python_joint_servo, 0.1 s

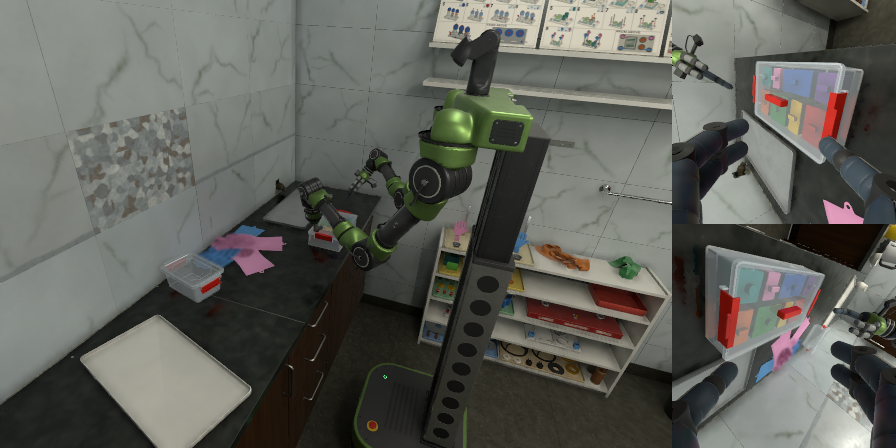R joints 52 26 85 33 -102 -135, 506 -504 174, 30 81 -50, -40 58 71, 86, tips 0 -52 146, 12 51 147, -12 51 147. L joints -30 25 90 14 -107 -56, 533 -181 173, -1 -82 -57, 1 57 -82, 65, tips 0 41 146, 12 -40 147, -12 -41 147. Torso joints 687. Base. Camera 75 1114 866, 26 -85 -46, -95 -32 6
right.servo_j([0.910, 0.461, 1.478, 0.580, -1.777, -2.365])
right.gripper.move(0.086)
right.move_thumb(0.000, -0.052, 0.146)
right.move_index(0.012, 0.051, 0.147)
right.move_middle(-0.012, 0.051, 0.147)
left.servo_j([-0.518, 0.442, 1.576, 0.240, -1.875, -0.977])
left.gripper.move(0.065)
left.move_thumb(0.000, 0.041, 0.146)
left.move_index(0.012, -0.040, 0.147)
left.move_middle(-0.012, -0.041, 0.147)
torso.move(0.687)
base.move(0.000, 0.000, 0.000)

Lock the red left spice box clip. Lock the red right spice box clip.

right.servo_j([0.912, 0.483, 1.494, 0.587, -1.812, -2.346])
right.gripper.move(0.087)
right.move_middle(-0.012, 0.052, 0.147)
left.servo_j([-0.511, 0.455, 1.606, 0.247, -1.922, -0.973])
left.move_thumb(0.000, 0.042, 0.146)
left.move_index(0.012, -0.041, 0.147)
